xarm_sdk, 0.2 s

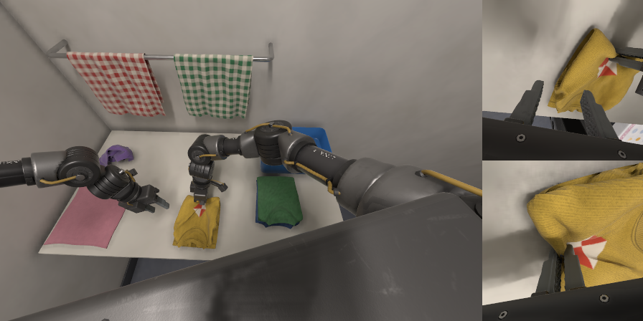R 436 70 28, -16 19 -97, -94 25 21, 7. L 412 217 121, -10 -29 -95, -11 -95 30, 51. Base. Head -15 56. Camera 119 -18 760, 54 -14 -83, -26 -97 0
right.set_servo_cartesian([436.0, 69.5, 28.4, 167.8, 8.1, -106.8])
right.set_gripper_position(52)
left.set_servo_cartesian([411.7, 216.6, 121.2, 162.5, 3.4, -7.8])
left.set_gripper_position(392)
base.move(0.0, 0.0, 0.0)
head.move(-14.9, 56.0)

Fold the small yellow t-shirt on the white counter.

right.set_servo_cartesian([435.1, 69.6, 56.3, 167.1, 8.1, -106.9])
right.set_gripper_position(38)
left.set_servo_cartesian([411.6, 216.4, 121.3, 162.5, 3.4, -7.8])
head.move(-14.9, 55.9)
